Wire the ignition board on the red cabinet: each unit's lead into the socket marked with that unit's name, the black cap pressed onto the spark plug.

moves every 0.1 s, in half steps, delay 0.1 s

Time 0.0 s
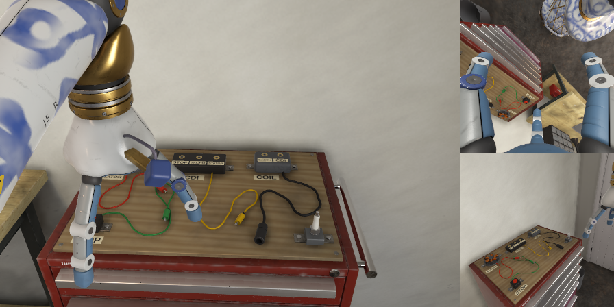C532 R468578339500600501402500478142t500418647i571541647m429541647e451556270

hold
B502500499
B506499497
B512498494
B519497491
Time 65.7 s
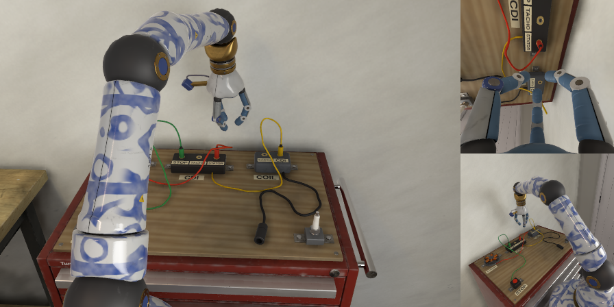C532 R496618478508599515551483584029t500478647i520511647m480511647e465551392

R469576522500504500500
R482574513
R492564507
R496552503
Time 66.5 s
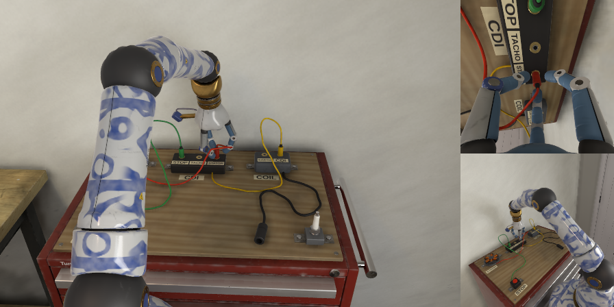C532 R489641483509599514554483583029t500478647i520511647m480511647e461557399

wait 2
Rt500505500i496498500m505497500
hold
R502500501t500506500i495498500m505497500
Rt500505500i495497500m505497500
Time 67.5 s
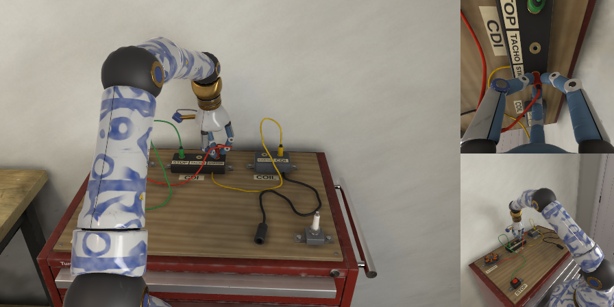C532 R490641483509599514554483583012t500486647i512507647m488507647e461557400

R500506500t500513494i487493492m513493491
R498510499t500519490i479488485m521488485
R500512500t500520489i477487483m523487483
R500514500
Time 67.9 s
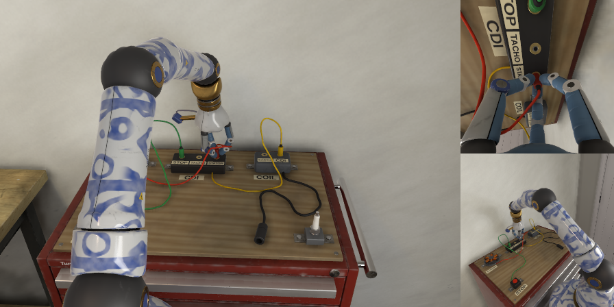C532 R489642483509598515554483583008t500488646i510507646m490506646e461557400

Ri478486484
Rm522486484
R502512501
hold
R502510501
R502504501
R500498500
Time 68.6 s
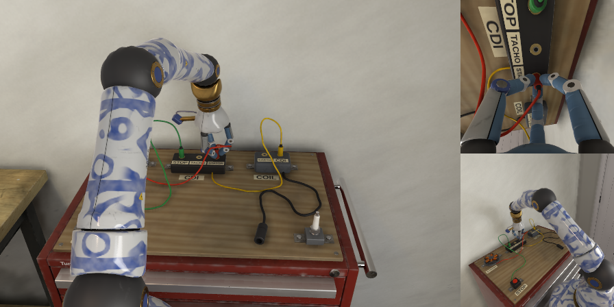C532 R489642483509598515554483583007t500488646i510507646m491506646e461557400

R500496500
R500494500
hold
hold
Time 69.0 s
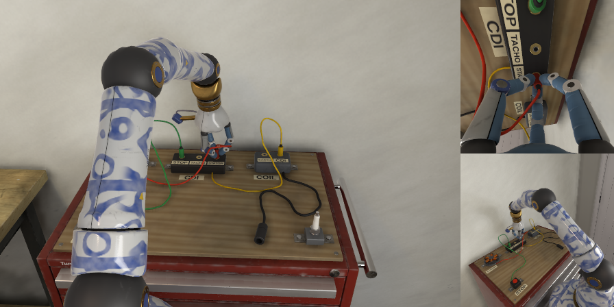C532 R489642483509599514554483583008t500487646i511506646m491506646e461557400

hold
hold
R500492500
R500490500
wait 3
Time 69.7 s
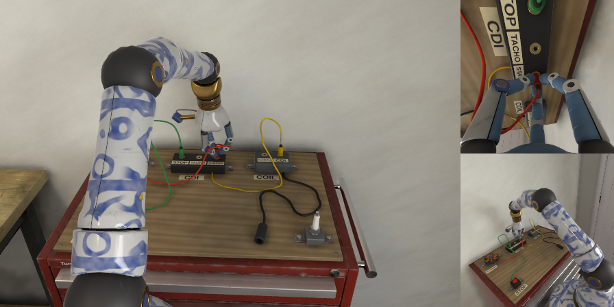C532 R489641483509599514554483583008t500487646i511506646m490505646e461557400

R500492500
R500490500i478485483m521487484
hold
hold
hold
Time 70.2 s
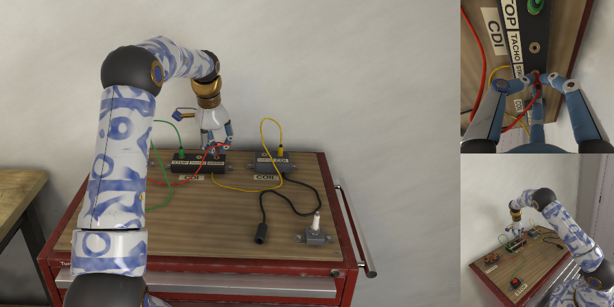C532 R489640483509599515554483583008t500487646i511506646m491505646e461557399

hold
R499500497
hold
R500496500
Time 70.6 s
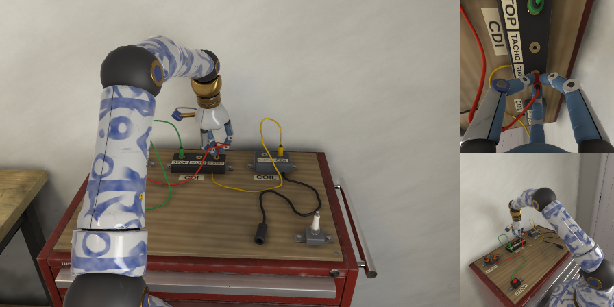C532 R489640483509599515554483583008t500487646i511506646m491505646e461557399

R500492500
R500488500
R500486500m520486485
R500490500
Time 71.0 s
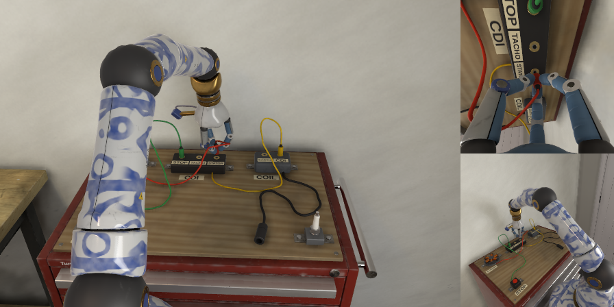C532 R489638483509599514554483583008t500487646i511506646m491505646e461557399

hold
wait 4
R500502500
hold
R500502500
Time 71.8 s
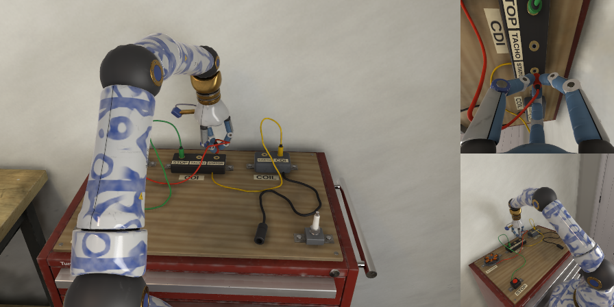C532 R489638483509599514554483583008t500487646i511506646m490505646e461556399

hold
hold
R500502500494500499500
R500504500487500499500
R499506502
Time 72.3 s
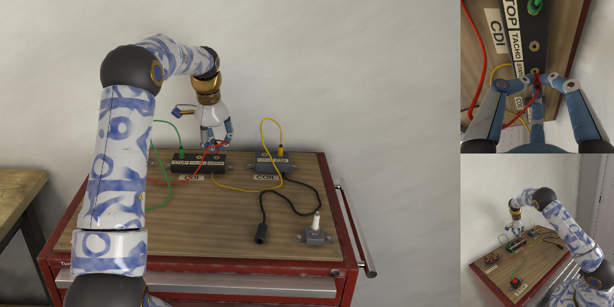C532 R489638483509599513554484583008t500487646i510506646m490505646e461557400

R502506501496500500500
R501506498
R500508500
R500510500
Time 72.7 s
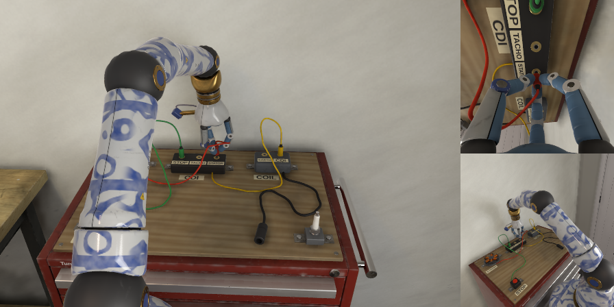C532 R489639483510599508554488584008t500487646i510506646m490505646e461560402

R500510500
R501510498
R500512500m520487486
R500510500
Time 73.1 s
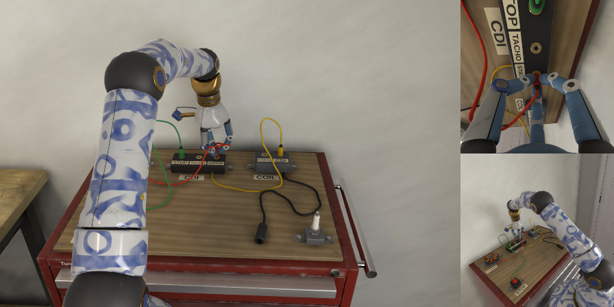C532 R489641483510599508554488584007t500487646i510506646m490505646e461560402

R500510500
hold
hold
R500512500t500520488i479485484
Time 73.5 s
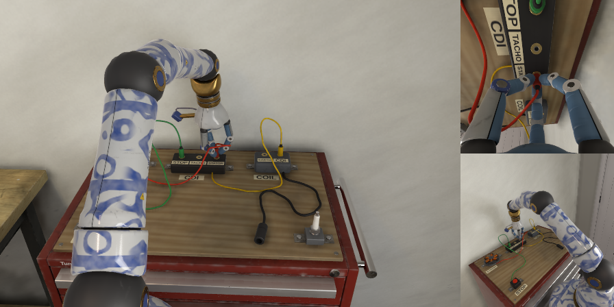C532 R489641483510599509554488584007t500487646i510506646m490505646e461560402

R500516500
R502520501
R502518501
R500516500
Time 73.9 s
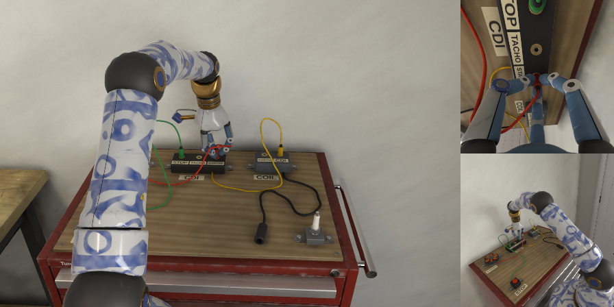C532 R489642483510599509554487584007t500488646i510506646m490506646e461561403

hold
Rt500518490i478487485m523487484
hold
R500514500
R500508500
R500502500
R500498500
R500496500
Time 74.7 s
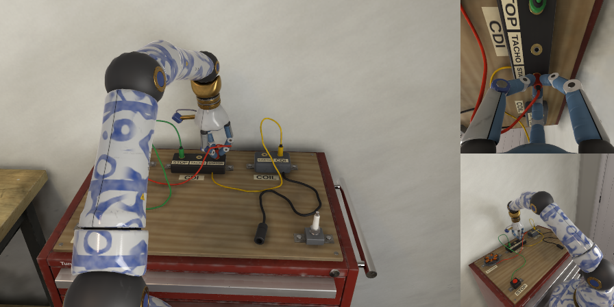C532 R489642483510599508554488584007t500488646i510507646m491506646e461561403

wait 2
Rt500510495i488492493m512493493
R500500500t500501500i499500500m501500500
Rt500499500i501501500m499500500
R500498500t500499500m499501500
Rt500498499i501501499m499501499
R500496500t500498499i502501499m498501499
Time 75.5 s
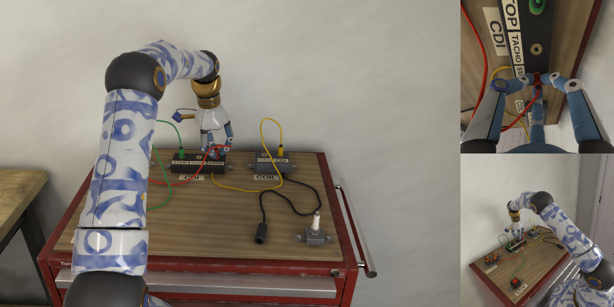C532 R489642483510599508554488584013t500485647i512508646m488507647e461560403

R500492500t500491500i508504500m492504500
R500488500t500488500i511506500m488506500
R500482500i509505501
R500472500t500495500
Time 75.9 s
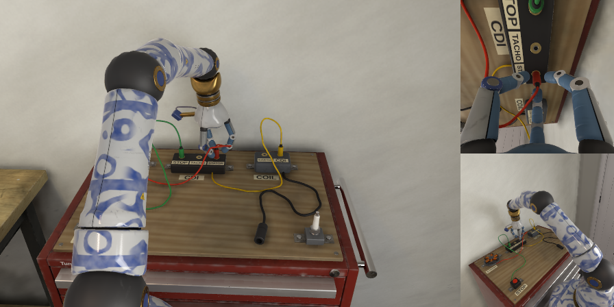C532 R489640483510599508554488584032t500475646i520512646m480512646e461560402

R501456498
R500438496
R503420486i501500500
R509410475497500501500
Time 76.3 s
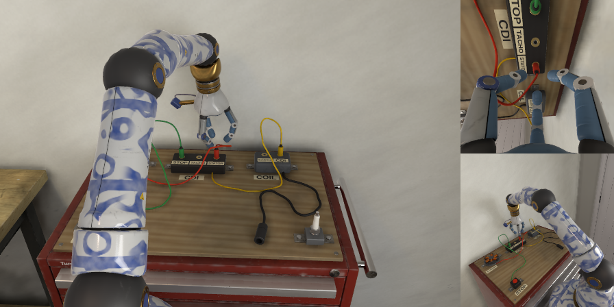C532 R489630483510599508553488584039t500472646i523514647m476514646e461558400

R521422454491496504500
R533440433481494510500
R539464419474490513500
R543484414469490515500
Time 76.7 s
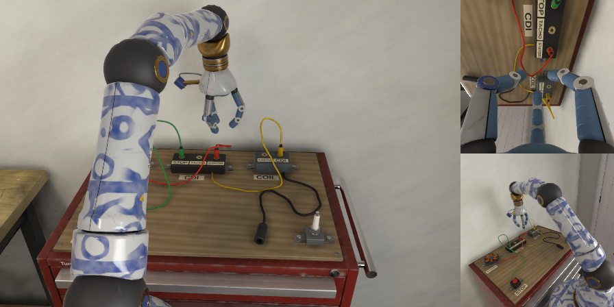C532 R494615471505600500551497586039t500472646i524514647m476514646e464553395

R543502414466488515500
R544514417466488515500
R542522421466488515500
R541526422466490515500
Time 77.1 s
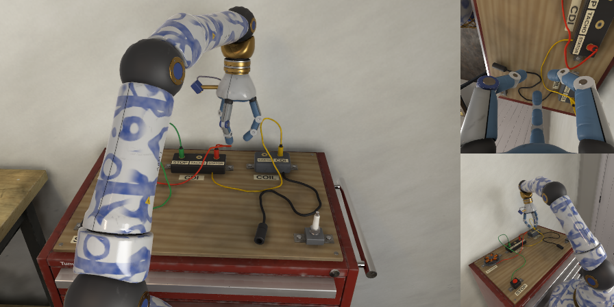C532 R503615453496598478543521588039t500472646i524514647m476514646e470553393

R540532428466490515500
R538538427466488515500
R538542427466488515500
R537546429467488514500
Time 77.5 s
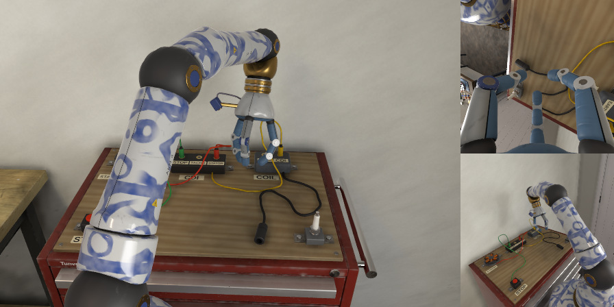C532 R511622437488589456532546583039t500472646i524514647m476514646e476556396

R535552437470490513500
R529554448474492513500
R522554457478492511500
R514550471484494507500
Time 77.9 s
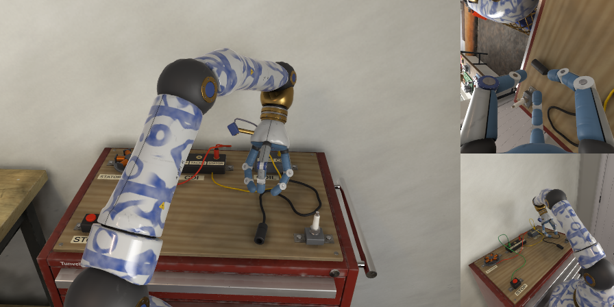C532 R518632424483577438521564574039t500472646i524514647m476514646e482562399

R509542484488496505500
R506532494492496502500
R501518498
R498506499
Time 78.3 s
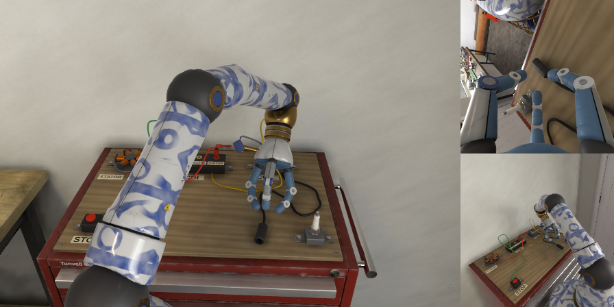C532 R519640421483571431516571569039t500472646i524514647m476514646e485568403

R500500500500500500500
hold
R500500500
R497500496
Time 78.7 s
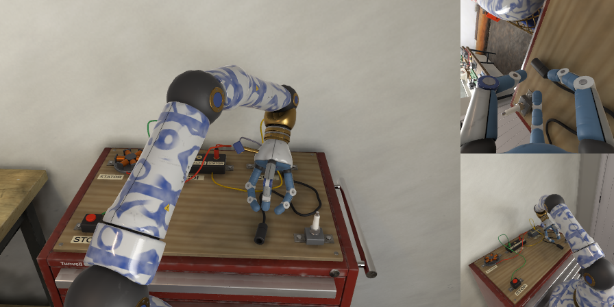C532 R519641421483571431516571569039t500472646i524514647m476514646e485568403

R493506487
R490514476
R490524474
R491530479e488494500
